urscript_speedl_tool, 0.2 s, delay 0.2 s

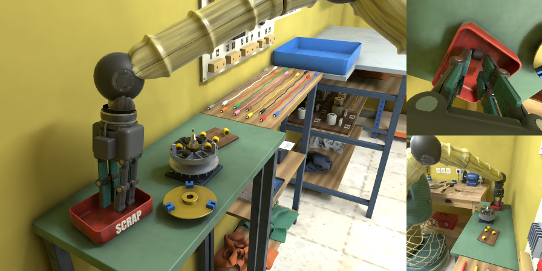R -171 406 532, -10 98 -19, 91 1 -41, 21. Camera 1294, 0 46 89, 100 1 0

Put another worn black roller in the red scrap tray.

speedl(in_tool([0.004, 0.015, -0.192, 0.00, 0.00, 0.04]), a=5)
rq_move(216)
